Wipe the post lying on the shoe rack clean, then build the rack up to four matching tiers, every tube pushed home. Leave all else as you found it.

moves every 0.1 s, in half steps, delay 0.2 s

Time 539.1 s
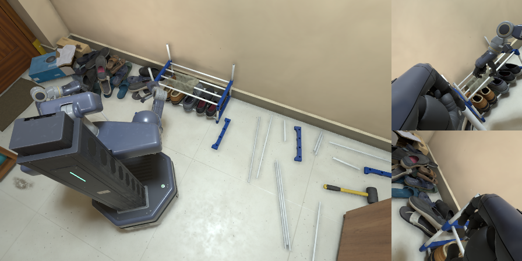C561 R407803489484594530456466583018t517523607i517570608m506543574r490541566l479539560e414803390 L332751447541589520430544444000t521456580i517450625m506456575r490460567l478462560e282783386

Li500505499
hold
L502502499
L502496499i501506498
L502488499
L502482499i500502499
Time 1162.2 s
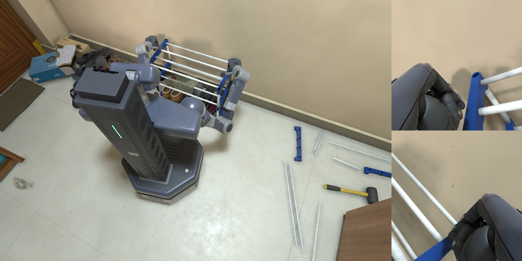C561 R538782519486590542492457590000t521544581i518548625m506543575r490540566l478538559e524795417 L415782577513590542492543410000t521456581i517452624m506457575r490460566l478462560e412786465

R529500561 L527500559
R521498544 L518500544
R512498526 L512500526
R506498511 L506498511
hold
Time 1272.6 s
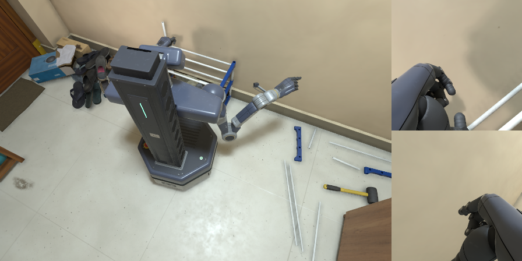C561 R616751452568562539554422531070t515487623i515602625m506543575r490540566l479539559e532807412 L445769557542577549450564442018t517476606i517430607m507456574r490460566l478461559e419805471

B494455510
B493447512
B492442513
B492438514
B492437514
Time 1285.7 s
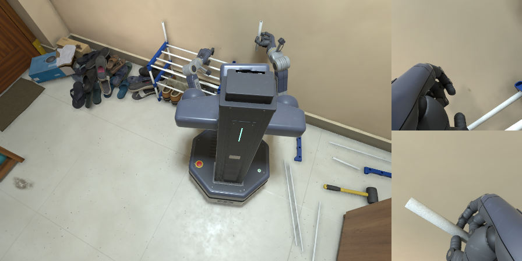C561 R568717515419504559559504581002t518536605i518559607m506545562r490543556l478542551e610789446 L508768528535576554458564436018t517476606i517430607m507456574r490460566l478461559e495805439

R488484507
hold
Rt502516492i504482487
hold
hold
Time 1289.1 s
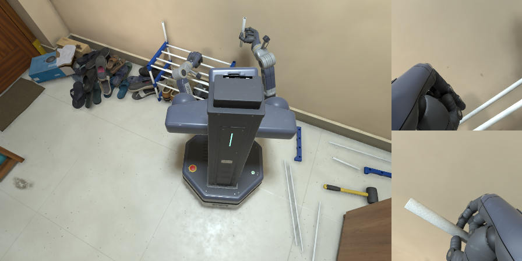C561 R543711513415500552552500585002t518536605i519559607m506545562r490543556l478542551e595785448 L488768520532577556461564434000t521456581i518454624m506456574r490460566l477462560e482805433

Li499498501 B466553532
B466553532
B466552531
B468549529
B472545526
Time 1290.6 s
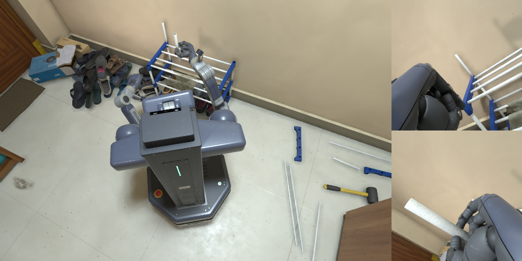C561 R457711491405500530530500595002t518536605i519559607m506545562r490543556l478542551e521786437 L402768485518576562479564427000t521456581i517453624m506456574r490460566l477462560e415805395

B549505525
B541504521
B528502514
B512501506
hold
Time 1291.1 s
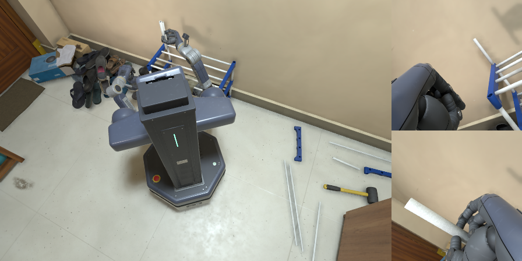C561 R437711515402500521521500598002t518536605i519559607m506545562r490543556l478542551e506785467 L383769504512577563485564425000t521456581i517453624m506456574r490460566l477462560e404805416

hold
hold
hold
hold
hold
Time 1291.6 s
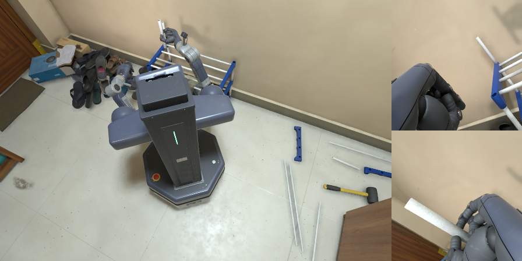C561 R436711516402500521521500598002t518536605i519559607m506545562r490543556l478542551e504785471 L382768505512576563486564425000t521456581i517453624m506456574r490460566l477462560e403805418

R483504508498498497500 L499508508
R464510519495494494500 L497520520498498501500
R441516532493492490500 L495538536
R421520542489490488500 L495550549497498500500
R411524548486488485500 L492558556496496501500
R411526548488486484500 L492560559496496501500
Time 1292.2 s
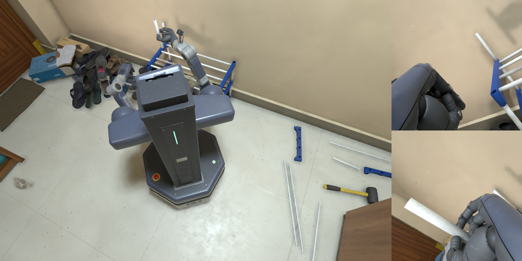C561 R429713520402505517517503598002t518536605i519559607m506545562r490543556l478542551e501783473 L382773510511577563486564424000t521456581i517453624m506456574r490460566l477462560e403805417

R415532544494488485500e473466518 L493560558496496501500
R424544535500492487500e478482507 L493554553498496501500
R439564522511496492500e488518487 L495538539
R450584510524500495500e499548468 L497524525500498500500
R458596501532502496500 L500510513
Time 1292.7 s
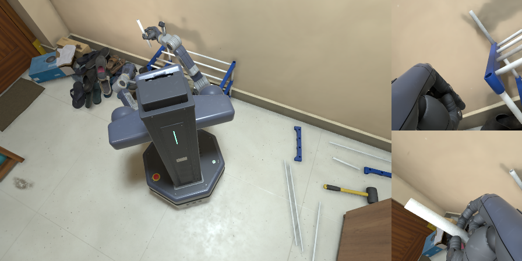C561 R405723532402520505507509599002t518535605i519559607m506545562r490543556l478542551e493774478 L380790525509580560488560421000t521456581i517453624m506456574r490460566l477462560e404804419

R462598496535502496500
R465598497533502497500
R466596495530500497500 L499498498
R476588495523500497500
R485574496514500499500
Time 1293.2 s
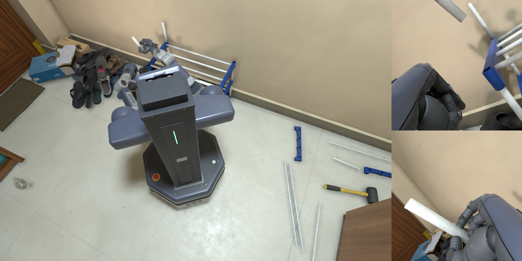C561 R393749534403522511507481598002t518535605i519559607m506545562r490543556l478542551e493789466 L379793529509580559489560421000t521456581i517453624m506456574r490460566l477462560e404804420

R494554499
R500534500
R502514499
hold
hold
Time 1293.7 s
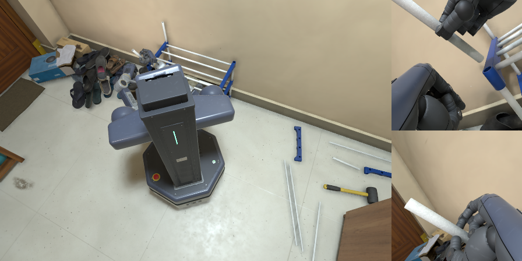C561 R389767533403522514506469595002t518535605i519559607m506545562r490543556l478542551e494796458 L379793529508580560489560421000t521456581i517453624m506456574r490460566l477462560e404804420

R500498500
hold
R500504500
R500508500
R500512500
R500512500
R502510499
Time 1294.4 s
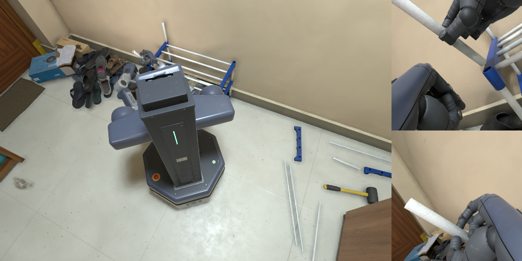C561 R389769533403522514507469595002t518535605i519559607m506545562r490543556l478542551e494796457 L379793529508580560489560421000t521456581i517453624m506456574r490460566l477462560e404804420

R502508499
hold
R499500498
R498498497
R498500494
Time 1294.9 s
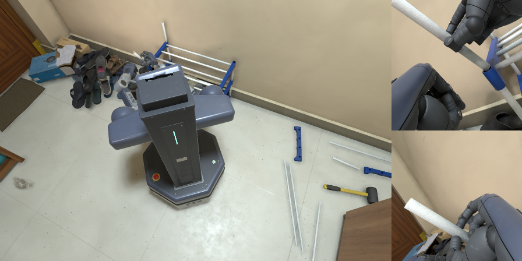C561 R389772533403522514507469595002t518535605i519559607m506545562r490543556l478542551e494797456 L379793529508580560489560421000t521456581i517453624m506456574r490460566l477462560e404804420

R498500494
R498500497500500503500
R504498505490500510500
R512496513479500519500
R520492520474500522500
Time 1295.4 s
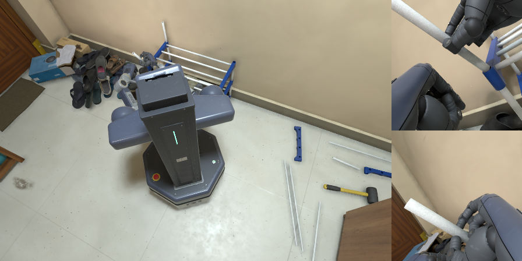C561 R388772533403521514507470595002t518535605i519559607m506545562r490543556l478542551e493798455 L379793529508580560489560421000t521456581i517453624m506456574r490460566l477462560e404804420

R521492521473500523500
R520494523473500521500e511494512
R519498521474500519500e511494512
R514498515484500515500t504516492e508496507
Re502498503
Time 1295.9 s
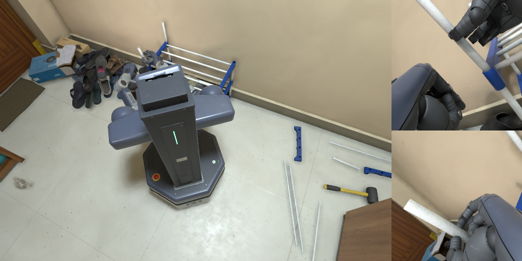C561 R393770538401505511510494599002t517535606i519559607m506545562r490543556l478542551e495797457 L379793529508580560489560421000t521456581i517453624m506456574r490460566l477462560e404804420

R503500500
R502502499
R500502500
hold
hold
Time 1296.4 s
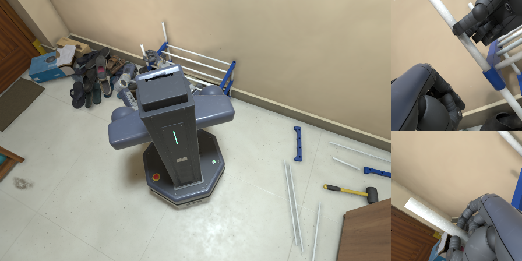C561 R394770540401500510510502599002t519535606i519559606m506545562r490543556l478542551e496796458 L379793529508580560489560421000t521456581i517453624m506456574r490460566l477462560e404804420

hold
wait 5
L506484501498500501500
L510464503496502501500
L516438505494506499500
R500498497 L522418506493508498500
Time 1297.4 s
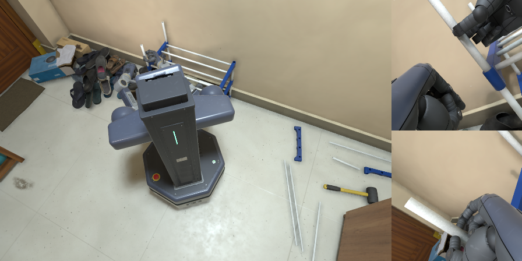C561 R394770540401500510510502599002t519535606i519559606m506545562r490543556l478542551e496796458 L379792529508580559489560421000t521456581i517453624m506456574r490460566l477462560e404803421

L526404508490508497500
L527398509489508498500
R502498499 L527398509489508498500e494434572
L529398508490510497500e495428569
L529396508490510497500e491424564
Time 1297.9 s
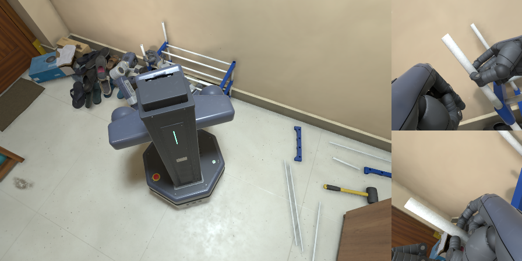C561 R394770540401500510510502599002t519535606i519559606m506545562r490543556l478542551e496797458 L386770531513584552484554417000t521456581i517453624m506456574r490460566l477462560e401793436

L526400508492508499500e489420558
L526410511492508499500
L525426513492508499500
L519458518494506499500
L514490522
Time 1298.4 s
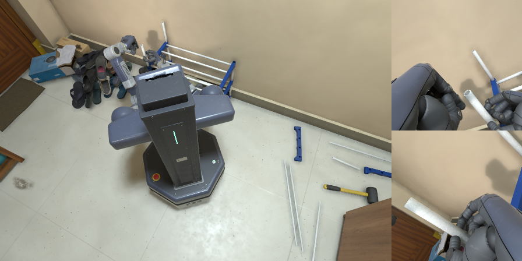C561 R394770540401500510510502599002t519535606i519559606m506545562r490543556l478542551e496797458 L393743534519588543478546414000t521456581i517453624m506456574r490460566l477462560e399772453

L510510520
L508514514
L505510506500500500500
hold
hold
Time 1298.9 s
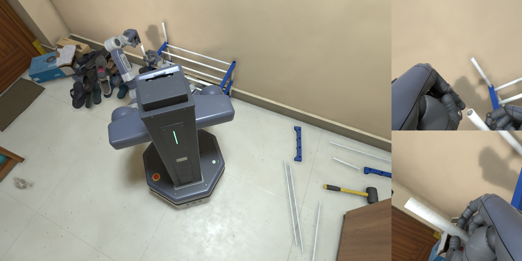C561 R394770540401500510510502599002t519535606i519559606m506545562r490543556l478542551e496797458 L397740539520590539476544413000t521456581i517453624m506456574r490460566l477462560e400766456

Rt502517491
L499500498
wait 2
L500506500
L500514500
L499516498
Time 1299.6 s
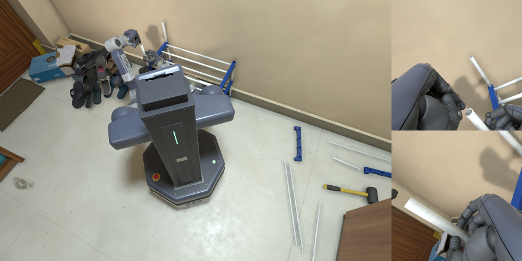C561 R394770540401500510510502599002t518535606i519559606m506545562r490543556l478542551e496797458 L397741539520590539476544413000t521456581i517453624m506456574r490460566l477462560e400767455

L499514498
L500512500
L502508499
L502504499
Li500499500
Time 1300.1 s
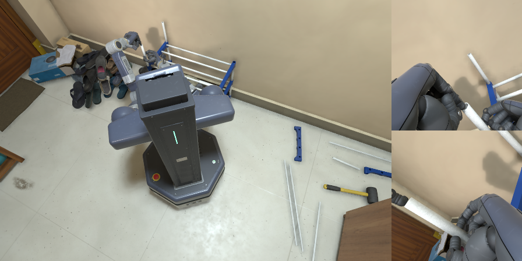C561 R394770540401500510510502599002t518535606i519559606m506545562r490543556l478542551e496797458 L397745539520590539476544413000t521456581i517453624m506456574r490460566l477462560e400769454

Li500498501
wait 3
Li499498501
Rt501509496i502490495
Rt500499500i500499500 L500504497
Rt500498500i500501500
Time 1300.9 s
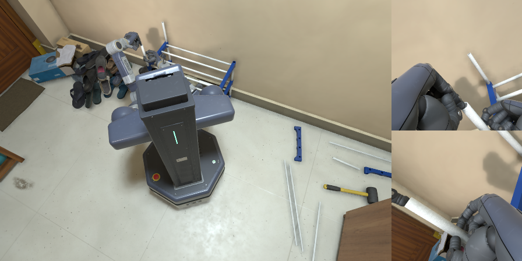C561 R394770540401500510510502599002t518535606i519559606m506545562r490543556l478542551e496797458 L397745539520589540476544413000t521456581i517452625m506456574r490460566l477462560e400770454

Rt500497500i499502499 L502506499
R503498498t500497500i499503499
R510500497t500493501i499507500m500499503r500499502l500499501 Li500501500
R525502496t499493500i499509500m500499506r500496504l501497503 L502508499
R541500494t499494500i499507501r500499505l500499504 L502512499
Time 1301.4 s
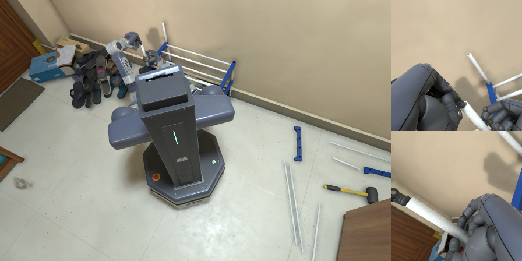C561 R395770539401499510510502599008t518531606i518563607m506545562r490543556l478542551e496797458 L397745539520589540476544414000t521456581i517450625m506456574r490460566l477462560e400770454

R552498493502502499500i499503501m500500506r500499503l500499503 L502514499i500503499
R554494489505500496500i500500501m500500506r500501505l500501504 L502518499
R557486482508500491500l501499504e553506490 L500522497
R561476474516500485500m500499503l501499504 L500524497i500504499
R562470466523500480500r500500502 L500526500
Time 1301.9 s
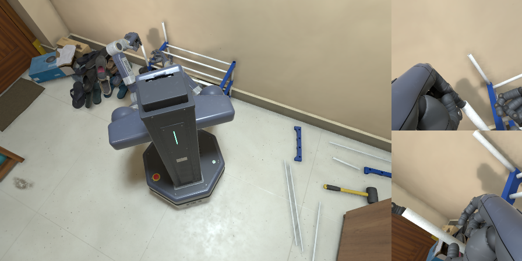C561 R408769537401501511511499599018t517524606i517571608m506544572r490541562l478540556e505799455 L397746538520589541476545414000t521456581i517450625m506456574r490460566l477462560e400771453

R561466461525502476500m500500501 L501530502i501506498
R561462458526502475500r500499501 L501532502
R561462458528500474500r500499501 L501534502i501508498
R560464460528500474500 L501536502i502511496
R560462460526502475500e548494487 L501538502i502513496
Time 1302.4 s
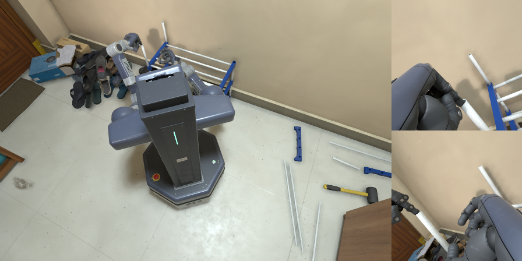C561 R425761527403518515511475596018t517524606i517570608m506544574r490541565l479539559e518801449 L397746538521588542476546415000t521456581i516446626m506456574r490460566l477462560e400772453

R560462460526502475500 L501540502
R561462461528500474500 L501538502i501508497
R557462467528500474500 L501530502
R550462477528502474500
R541462491526502475500
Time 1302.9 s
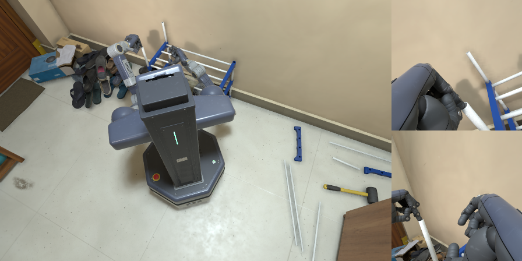C561 R443751517410536524503450586018t517524606i517570608m506544574r490540566l479539559e531800444 L397749538521589541476546414000t521456581i517452624m506456574r490460566l477462560e400773452

R534462505526502475500
R528462514526502475500
R524464519526502475500
R526464521526502475500e548444527
R524462519526502475500
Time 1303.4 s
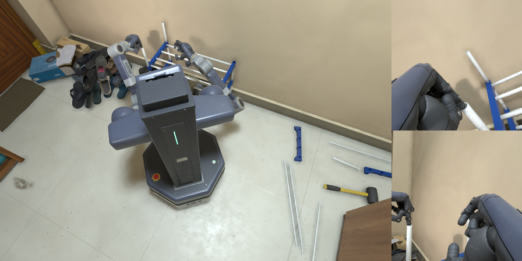C561 R453742517421549537490430571018t517524606i517570608m506544574r490540566l479539559e543791449 L397749538520589541476545414000t521456581i517453624m506456574r490460566l477462560e401774452

R524462519527502477500
R523464520527502477500
R524466519526502475500
R523468517525502476500
R518472514521502481500
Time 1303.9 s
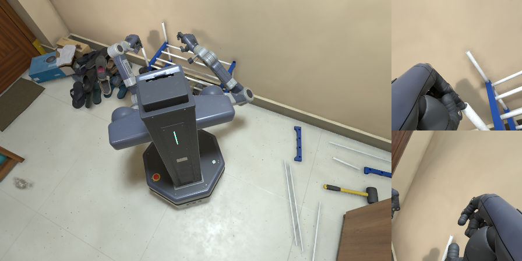C561 R461732524434554552473419552018t517524606i517570608m506544574r490540566l479539559e554776455 L397749538520589541476545414000t521456581i517453624m506456574r490460566l477462560e401774452

R511480512515500486500
R506488508510500493500
R502496503
hold
Li501505498
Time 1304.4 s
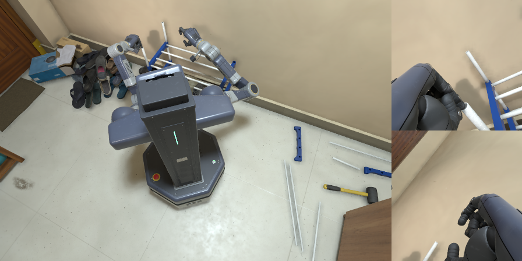C561 R465726527442554561463416539018t517524606i517570608m506544574r490540566l479539559e560766456 L397749538520589541476545414000t521456581i517453624m506456574r490460566l477462560e401774452

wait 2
Li501506498
hold
R497502500 Li501506498
hold
R499500498
Li501504498
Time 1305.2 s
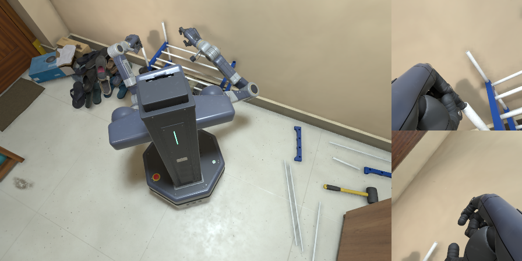C561 R465727527442554561463416540018t517524606i517570608m506544574r490540566l479539559e560766456 L397749538520589541476545414000t521456581i517453624m506456574r490460566l477462560e401774452

hold
L500520500
L500530500
L500540500i500503499
L500542500
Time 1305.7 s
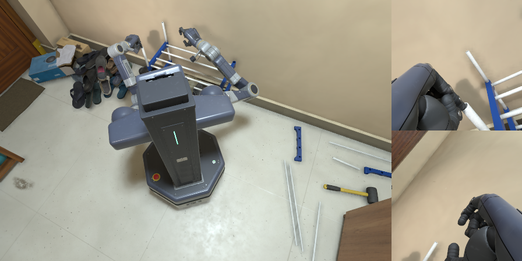C561 R465727527442554561463416540018t517524606i517570608m506544574r490540566l479539559e560767455 L397749538520589541476545414000t521457581i518455624m506456574r490460566l477462560e401774452

Li500502499
Li500504499
hold
L501534502i500504499
L501528502i501508497
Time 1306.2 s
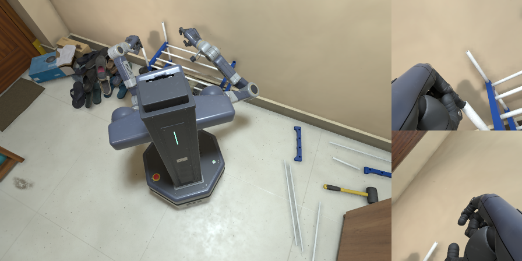C561 R465727527442554561463416539018t517524606i517570608m506544574r490540566l479539559e560767455 L397750538521588542476547415000t521456581i517449625m506456574r490460566l477462560e401775451

L500518503
L500498503i501509497
L500478500
L498456494502500499500i501504498
L494442482509498498500i500501500
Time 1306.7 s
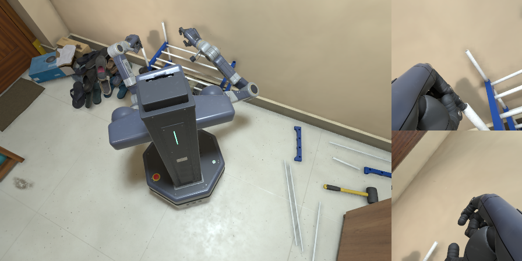C561 R465727528442554561463416540018t517524606i517570608m506544574r490540566l479539559e560767455 L397749539520590540476544413000t521457581i518456623m506456574r490460566l477462560e400773452

L485448461516498498500i500499500
L478458444523496497500
L474466432528494497500e509538478
L472470426532496496500i500498501
L470474425532496496500
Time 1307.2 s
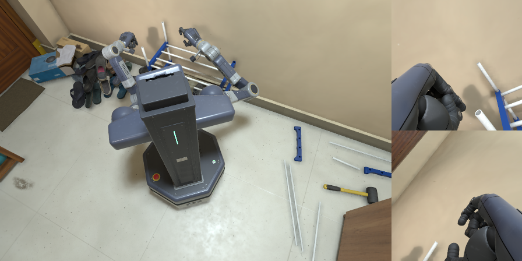C561 R465727527442554561463416540018t517524606i517570608m506544574r490540566l479539559e560766455 L393736530521583552479556420000t521457581i518456623m506456574r490460566l477462560e399772453

L470474425532494496500
L472474426532494496500i499498501
L474476432530496497500i499498501
L479482449523496497500
L486488468513498498500
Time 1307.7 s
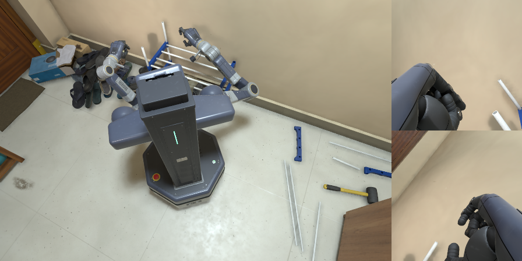C561 R465727527442554561463416540018t517524606i517570608m506544574r490540566l479539559e560766455 L386728511520562576485578440000t521456581i518454624m506456574r490460566l477462560e401784445

L494494485506500498500
L498498494
hold
hold
hold
Rt500498504i499503506m500500504r500500501
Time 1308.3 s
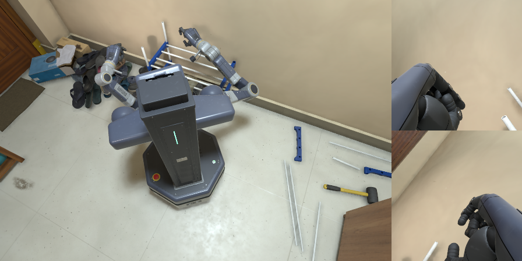C561 R465727527442554561463416540018t517524606i517570608m506544574r490540566l479539559e560766455 L383726505520555581487584447000t521456581i517452624m506456574r490460566l477462560e400787442

Rt501489514i500514515m499503521r500498512l501498505
Rt502477517i501527516m498524542r498512541l501501526
Rt498469512i503530509m498548544r495544554l497524546
Rt498475504i505520502m499558529r496564542l491559540
Rr499556516l491560519
Rt499494499i502502500m500520501r501525501l496539499
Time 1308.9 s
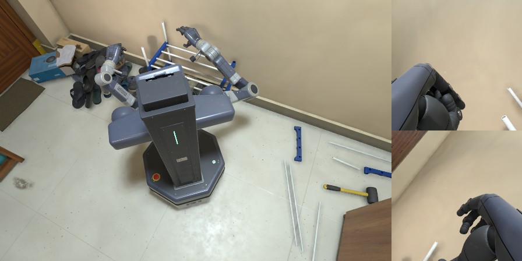C561 R465727527442554561463416540075t517498624i518601625m504575621r487562616l478547597e560766455 L383726505520555581487584447000t521456581i517452624m506456574r490460566l477462560e400787442

Rm500507500r501511498l500516494
Rl501508496
hold
B500499499
B498493491
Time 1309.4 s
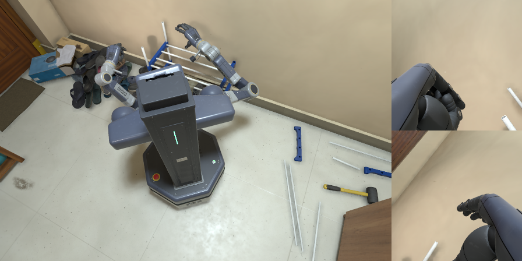C561 R465727527442554561463416540096t515488623i521606624m504606625r487606622l472603603e560766455 L383726505520555581487584447000t521456581i517452624m506456574r490460566l477462560e400787442

B494481476
L503496498501500502500 B489467460
B486456447
L504498499 B483449438
B482447434
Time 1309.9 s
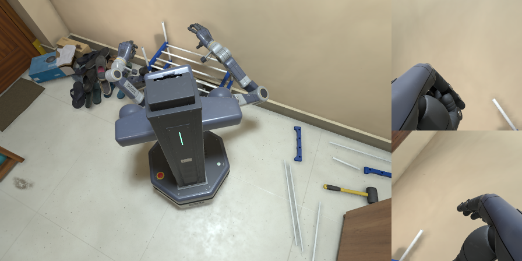C561 R488727526448554566466416543096t515488623i521606624m504607625r487607622l472603603e573766448 L405726511527554580482584449000t521456581i517452624m506456574r490460566l477462560e413787445

B482448435
B484453441
B487461451
B491472465
B496486482
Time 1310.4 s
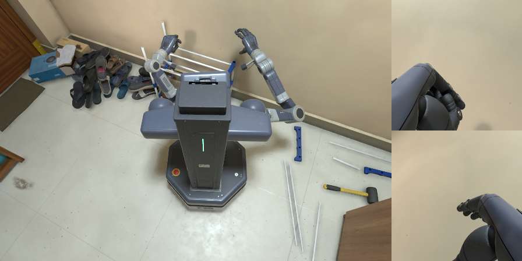C561 R551727511464554576478416549096t515488623i521606624m504607625r487607622l472603603e615766415 L467726516544554571470584454000t521456581i517452624m506456574r490460566l477462560e459788451

hold
hold
hold
hold
hold
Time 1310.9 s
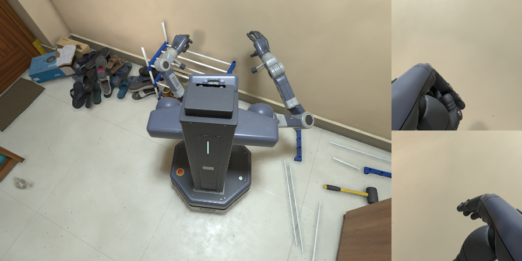C561 R562727507468554578480416550096t515488623i521606624m504607625r487607622l472603603e625766405 L478726516548554569468584456000t521456581i517452624m506456574r490460566l477462560e471788450

hold
R500500497t500502501i500499500m500499500r500499500l500499501
R509508496498504501500t500514501i500491501m500491500r500491500l500493504
R521518491495510504500t500516501i500487501m500488500r500488500l500491505
R539532485490518507500t500513501i500486501m500488500r500489500l500492504
R554544479487526510500i500488500m500488500r500489500l500491503
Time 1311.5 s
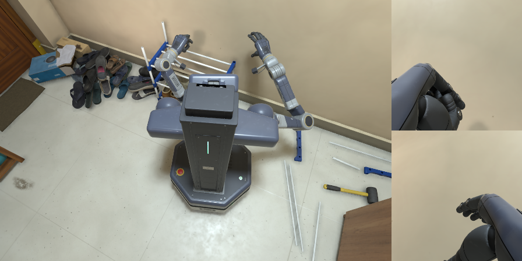C561 R564728506470555578482416552092t515493624i521600625m504602625r487602622l472599605e625767404 L479726516548554569468584456000t521456581i517452624m506456574r490460566l477462560e471788450

R563552477486530511500t500504499i500489500m500488500r500488500l500488502
R567554476486532511500t500500498i500490500m500488500r500488500l500492501
R567556476484532512500t500506499i500495500m500495500r500495500l500495500e473544461
R567556476484532512500t500509500i500497500m500495500r500495500l500498500e474538462
R569556478484532512500t500508500i500496500
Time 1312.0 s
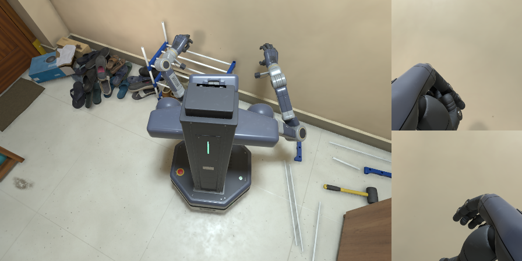C561 R581742500484562577505423563062t515505625i521581626m504583626r487583622l472584609e619781394 L479726516548554569468584456000t521456581i517452624m506456574r490460566l477462560e471788450

R569556478484532512500t500501500i500499500
R567556476484530512500t500504500i500497500m500498500
R567556476484530512500t500501500i500501500m500499500
R569556478483532510500e477520483
R569556478483532510500e480516487
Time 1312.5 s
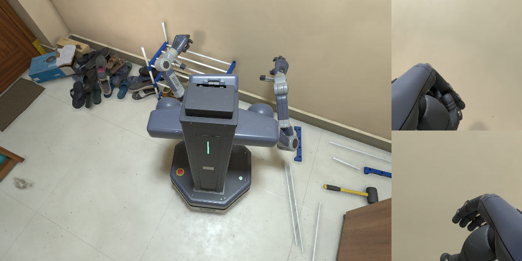C561 R601758494497572570534435568050t515513625i521578626m504579626r487580622l472582609e610791385 L479726516548554569468584456000t521456581i517452624m506456574r490460566l477462560e471788450

R569554478484532512500e481516492
R569556478486532511500e482514493
R565560473486532511500
R559566468486530511500
R549572463486528511500
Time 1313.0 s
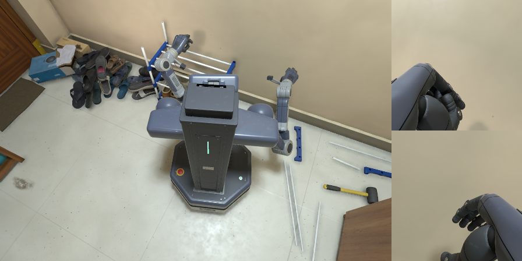C561 R621775488508581557561450562050t515514625i521579626m504579626r487580622l472582609e603796381 L479726516548554569468584456000t521456581i517452624m506456574r490460566l477462560e471788450

R542578456486526511500e451526482
R538582451487526510500e446526481
R538582451487526510500e432532494
R538582454487526510500e417534513
R537584452487526510500e422526516
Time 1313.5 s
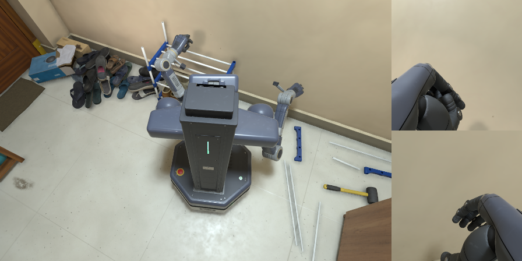C561 R634797475512589544580465549050t515514625i521579626m504579626r487580622l472582609e591803377 L479726516548554569468584456000t521456581i517452624m506456574r490460566l477462560e471788450

R537584452486526508500e436518516
R540584450486528508500e452512513
R538584451487526510500
R538584451487526510500
R538584451487528510500
